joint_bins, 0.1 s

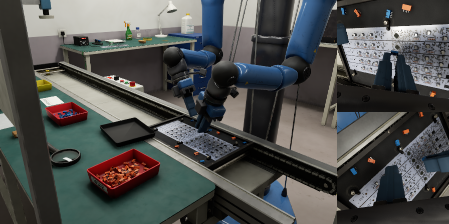R joints -4 -14 117 30 -94 43, 366 -86 839, 9 51 -86, 55 70 47, 0. L joints -20 7 94 25 -100 -2, 431 -9 826, -12 -40 -91, 42 81 -41, 11. Torso joints 692. Base. Camera 1154 443 1215, -72 -59 -37, -64 77 0

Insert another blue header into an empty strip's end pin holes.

123 127 130 119 126 104 0 127 131 126 122 125 89 1 128 128 128 128
